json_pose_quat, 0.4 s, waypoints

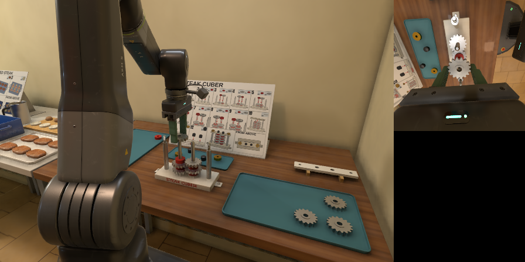R 457 61 154, 0 0 -100, -100 -1 0, 53. Base. Camera -153 -271 443, 85 37 -37, 40 -92 -1
{"arm": {"position": [0.457, 0.061, 0.154], "rotation": [0.000, 0.711, -0.703, 0.001], "gripper": 0.053}, "base": [0.000, 0.000, 0.000]}

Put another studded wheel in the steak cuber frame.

{"arm": {"position": [0.458, 0.062, 0.103], "rotation": [-0.001, 0.711, -0.703, 0.000], "gripper": 0.043}}
